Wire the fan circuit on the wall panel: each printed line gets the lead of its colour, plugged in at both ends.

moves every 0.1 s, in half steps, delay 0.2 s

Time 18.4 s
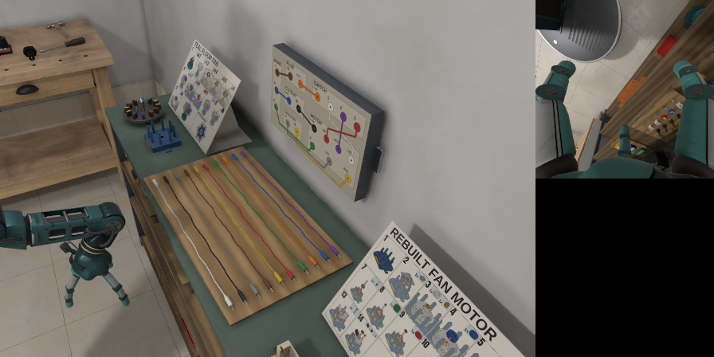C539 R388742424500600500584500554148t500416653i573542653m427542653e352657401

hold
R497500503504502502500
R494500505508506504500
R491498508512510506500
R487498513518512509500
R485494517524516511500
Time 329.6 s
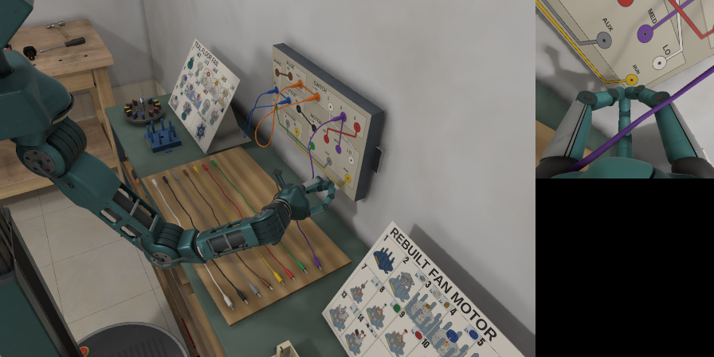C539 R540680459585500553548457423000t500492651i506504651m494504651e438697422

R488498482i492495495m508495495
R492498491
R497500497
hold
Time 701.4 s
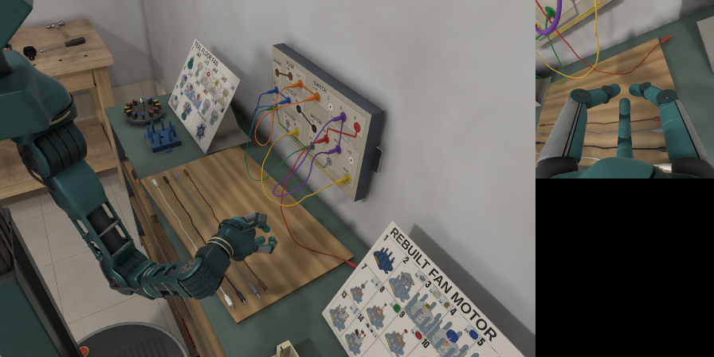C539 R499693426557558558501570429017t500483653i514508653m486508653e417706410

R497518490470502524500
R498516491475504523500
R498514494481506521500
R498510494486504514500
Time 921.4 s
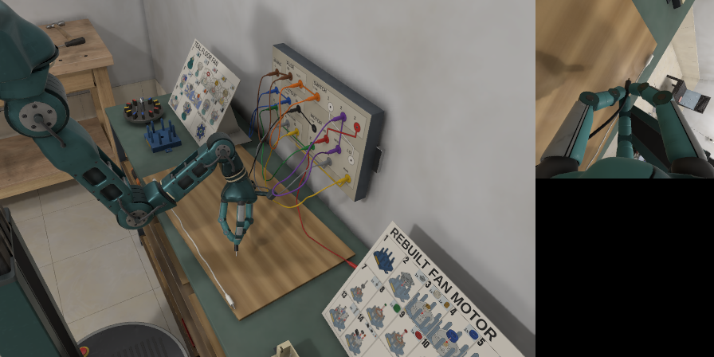C539 R480707441496580440429455445005t500492652i514508655m493504652e416682441

R502474524520466499500
R500474523522466498500
R501474520522468495500
R502474522522470495500
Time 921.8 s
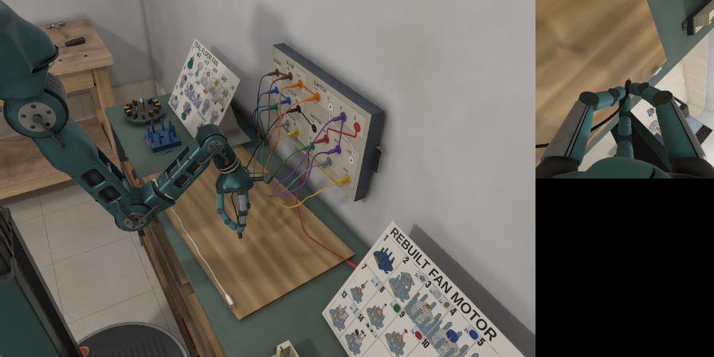C539 R481701447510588453446465424005t500492652i514508655m493504652e416683440

R504474520522470492500
R504472520524470491500
R504474517524472488500
R505474519524472488500
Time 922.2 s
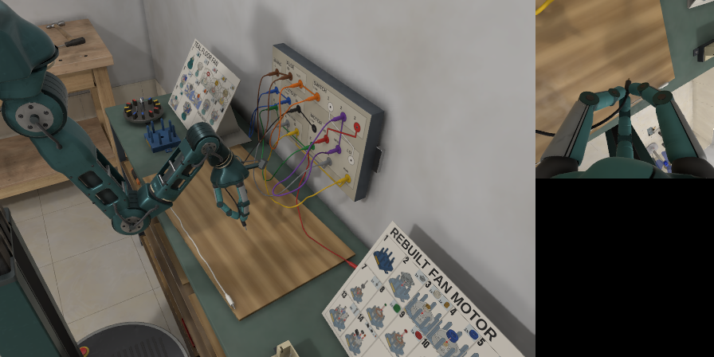C539 R482696452524593472463481409005t500492652i514508655m493504652e415683437

R505474519524472485500
R505474519526474484500
R505476519526476484500
R508476519526478481500
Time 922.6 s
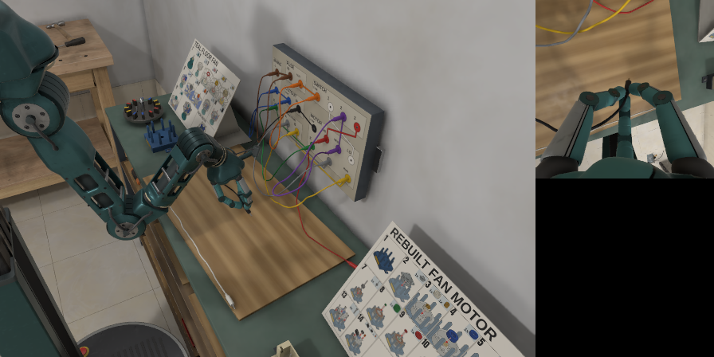C539 R483690457537593494482501402005t500492652i514508655m493504652e414684434

R508476519528480480500
R508474519528482480500
R509474521528482477500
R510476522528484477500
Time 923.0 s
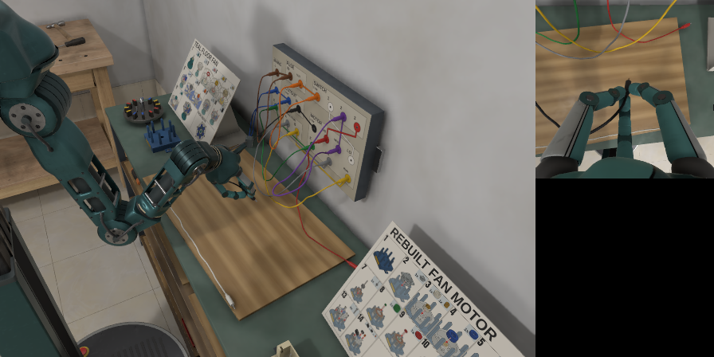C539 R485684461549585518500521402005t500492652i514508656m493504652e410685430

R513476523528486477500
R513476523530490476500
R515476524530492476500
R516476526531494475500
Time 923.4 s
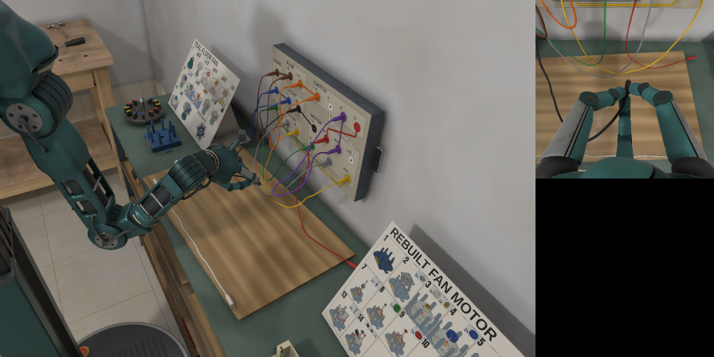C539 R488678467559570540515539409005t500492652i514508656m493504652e406686428

R520474528531496475500
R522476531531498475500
R526476533531500475500
R529476536531502475500
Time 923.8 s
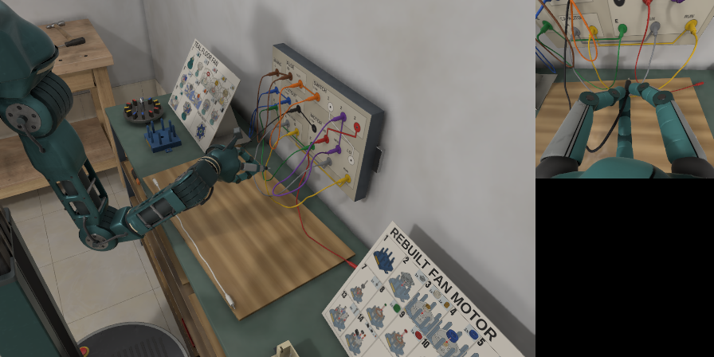C539 R492672473569547555527553420005t500493652i514508656m493504652e400687427

R536474538530504476500
R549474548526506481500
R561474556518506488500
R565478561509504492500
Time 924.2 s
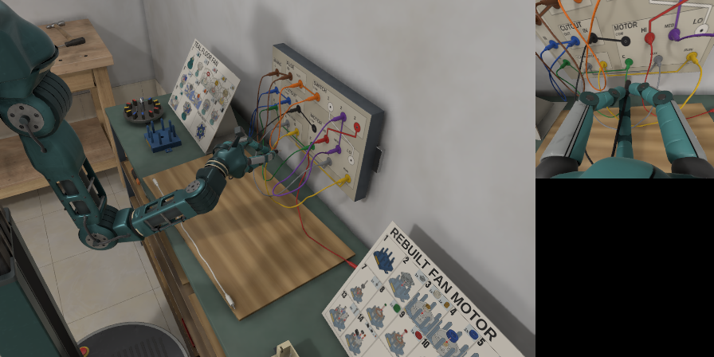C539 R500666480576522561536564432005t500493652i514508656m493504652e400687428

R562484555
R548490541
R534494529
R517498515
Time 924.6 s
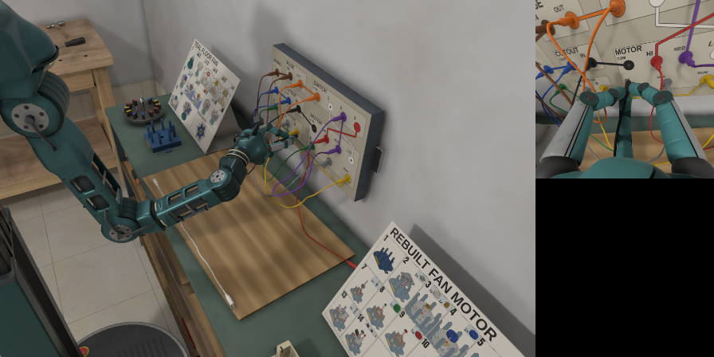C539 R513662492578515561538566435005t500493652i514508656m493504652e411685432

hold
hold
hold
hold
R509498505503498497500
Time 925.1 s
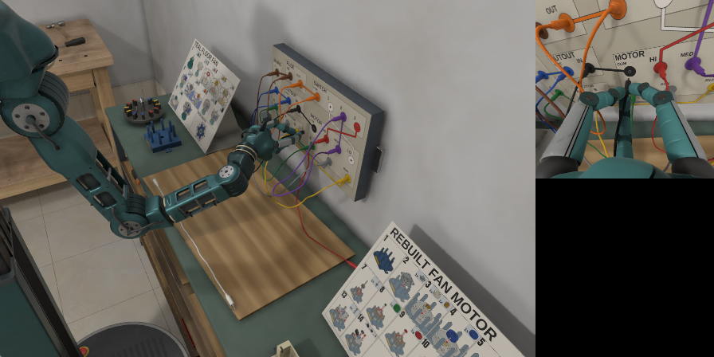C539 R517662495578515561538566435005t500493652i514508656m493504652e416683434

R522496511503496495500
R523496512
R518500509
R511504507
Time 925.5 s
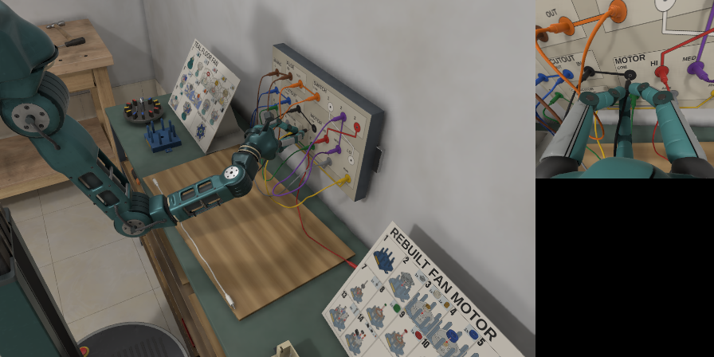C539 R519661496577512562541566437005t500493652i514508656m493504652e419682434

R508504507
R508500507
R509498505
hold
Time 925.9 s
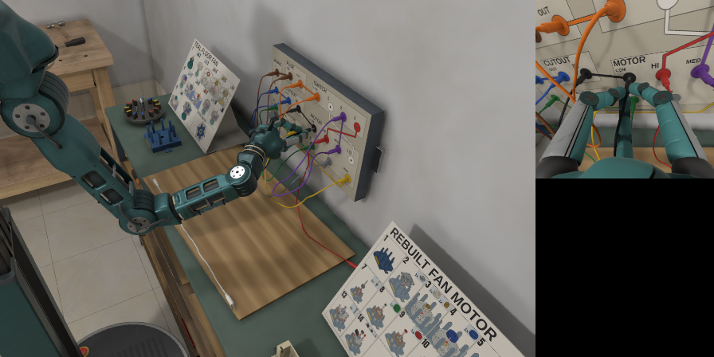C539 R522662497577512562541566437005t500493652i514508656m493504652e421681435

R505502503
hold
hold
Rt500498501m500500502
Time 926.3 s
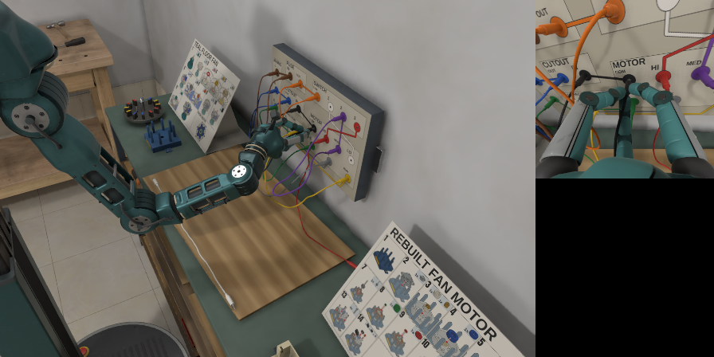C539 R523662498577512562541566437004t500493652i514508655m493504651e422680436

Rt500497501m501499501
Rt500496501
Rm502499500
Rt500500499
